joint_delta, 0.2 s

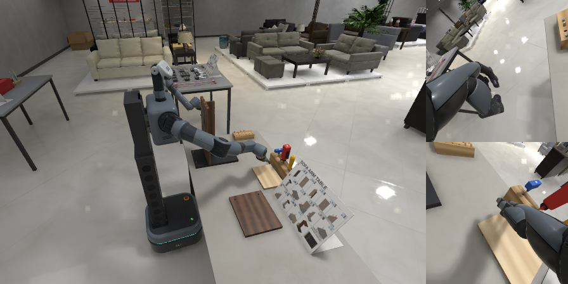R joints 59 60 -81 82 91 -36 7, 627 -240 791, -23 7 -97, 87 46 -17, 28, tips 58 103 74, 33 143 96, 6 152 102, -22 144 97. L joints 3 108 -48 126 24 -42 109, 444 460 861, -1 0 -100, -83 -56 1, 7, tips 17 -30 107, 25 -63 109, 6 -44 75, -13 -40 67. Torso joints 660. Base. Camera -7 -1283 1799, 24 80 -56, 96 -30 -1

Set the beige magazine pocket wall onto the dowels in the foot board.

R506463528377568432469501t500500500i500500501m500500500r500500500 L500499500499501500499501t500500500i501499500m500500500r500500500 B500500500
